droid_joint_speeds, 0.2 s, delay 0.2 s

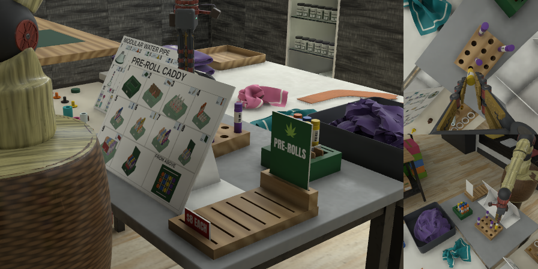R joints -40 36 20 70 0 54 -108, 573 452 198, 0 0 -100, -53 -85 0, 20. Torso joints 330. Base. Camera -61 -1024 598, 39 85 -35, 91 -42 0

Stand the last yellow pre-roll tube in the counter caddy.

[0.01, -0.04, -0.02, 0.01, 0.00, 0.05, -0.01, 0.89, 0.000, 0.000, 0.000, 0.00]
